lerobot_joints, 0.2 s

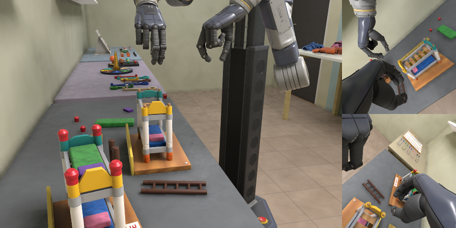R joints 4 103 -104 77 94 -42 15, 512 138 318, 5 1 -100, 50 87 3, 19, tips 15 30 124, 24 63 125, 6 64 126, -10 40 66, -21 39 59. L joints 57 33 -37 130 57 -115 -12, 364 220 316, 0 0 -100, -81 59 0, 25, tips 15 -27 124, 23 -67 126, 7 -67 125, -10 -40 66, -21 -39 59. Torso joints 633. Base. Camera 1021 748 426, -64 -70 -32, -73 68 -1
{"right_j1.pos": 4.4, "right_j2.pos": 102.7, "right_j3.pos": -104.4, "right_j4.pos": 76.9, "right_j5.pos": 94.1, "right_j6.pos": -41.6, "right_j7.pos": 14.5, "right_grip.pos": 20, "right_thumb_x.pos": 14.7, "right_thumb_y.pos": 29.8, "right_thumb_z.pos": 124.4, "right_index_x.pos": 23.6, "right_index_y.pos": 63.4, "right_index_z.pos": 125.1, "right_middle_x.pos": 6.4, "right_middle_y.pos": 64.2, "right_middle_z.pos": 125.6, "right_ring_x.pos": -10.0, "right_ring_y.pos": 40.1, "right_ring_z.pos": 66.1, "right_little_x.pos": -21.2, "right_little_y.pos": 39.5, "right_little_z.pos": 59.5, "left_j1.pos": 56.7, "left_j2.pos": 33.4, "left_j3.pos": -36.8, "left_j4.pos": 130.2, "left_j5.pos": 57.0, "left_j6.pos": -115.3, "left_j7.pos": -11.6, "left_grip.pos": 26, "left_thumb_x.pos": 14.7, "left_thumb_y.pos": -27.1, "left_thumb_z.pos": 124.5, "left_index_x.pos": 23.4, "left_index_y.pos": -67.1, "left_index_z.pos": 125.7, "left_middle_x.pos": 6.7, "left_middle_y.pos": -67.2, "left_middle_z.pos": 125.0, "left_ring_x.pos": -10.1, "left_ring_y.pos": -40.3, "left_ring_z.pos": 65.9, "left_little_x.pos": -21.2, "left_little_y.pos": -39.4, "left_little_z.pos": 59.4, "t1.pos": 633.0, "forward.pos": 0.0, "left.pos": 0.0, "turn_left.pos": 0.0}

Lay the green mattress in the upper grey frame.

{"right_j1.pos": 4.3, "right_j2.pos": 102.7, "right_j3.pos": -104.4, "right_j4.pos": 76.9, "right_j5.pos": 94.1, "right_j6.pos": -41.6, "right_j7.pos": 14.6, "right_grip.pos": 20, "right_thumb_x.pos": 14.8, "right_thumb_y.pos": 29.0, "right_thumb_z.pos": 124.4, "right_index_x.pos": 23.6, "right_index_y.pos": 63.3, "right_index_z.pos": 125.1, "right_middle_x.pos": 6.4, "right_middle_y.pos": 64.3, "right_middle_z.pos": 125.6, "right_ring_x.pos": -10.1, "right_ring_y.pos": 40.0, "right_ring_z.pos": 66.0, "right_little_x.pos": -21.3, "right_little_y.pos": 39.5, "right_little_z.pos": 59.3, "left_j1.pos": 56.8, "left_j2.pos": 33.4, "left_j3.pos": -36.7, "left_j4.pos": 130.1, "left_j5.pos": 57.1, "left_j6.pos": -115.3, "left_j7.pos": -11.7, "left_grip.pos": 26, "left_thumb_x.pos": 14.8, "left_thumb_y.pos": -26.6, "left_thumb_z.pos": 124.5, "left_index_x.pos": 23.9, "left_index_y.pos": -67.6, "left_index_z.pos": 125.8, "left_middle_x.pos": 6.7, "left_middle_y.pos": -67.2, "left_middle_z.pos": 125.0, "left_ring_x.pos": -10.1, "left_ring_y.pos": -40.3, "left_ring_z.pos": 65.7, "left_little_x.pos": -20.9, "left_little_y.pos": -39.5, "left_little_z.pos": 59.4, "t1.pos": 633.0, "forward.pos": -0.1, "left.pos": 3.8, "turn_left.pos": -0.6}
